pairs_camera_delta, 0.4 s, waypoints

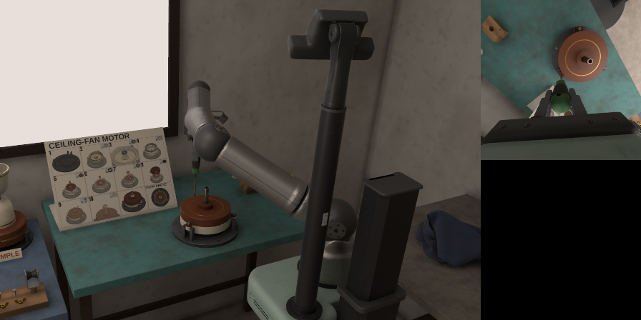R -150 -17 1737, -7 91 41, -9 41 -91, 32. Camera 1748, 6 -91 -41

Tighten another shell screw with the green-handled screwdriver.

position x=-1 y=-5 z=-2 rotation rx=+1.8 ry=-19.7 rz=-9.3 grip=-32
